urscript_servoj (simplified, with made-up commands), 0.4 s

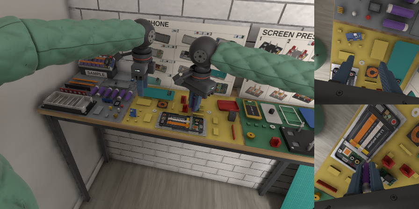R joints 101 -7 -88 70 100 -94 -66, 740 349 70, 0 0 -100, 59 81 0, 13. L joints -34 123 31 95 116 -80 -68, 756 549 98, 0 0 -100, 100 3 0, 51. Torso joints 443. Camera 190 362 488, 77 17 -62, 24 -97 3
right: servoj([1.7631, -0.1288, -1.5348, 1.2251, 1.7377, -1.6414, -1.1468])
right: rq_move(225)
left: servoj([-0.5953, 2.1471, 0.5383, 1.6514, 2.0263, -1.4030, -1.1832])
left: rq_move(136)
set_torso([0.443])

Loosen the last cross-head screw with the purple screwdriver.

right: servoj([1.7525, -0.1283, -1.5267, 1.2272, 1.7250, -1.6479, -1.5331])
right: rq_move(254)
left: servoj([-0.5956, 2.1481, 0.5389, 1.6493, 2.0276, -1.4044, -1.1845])
set_torso([0.442])
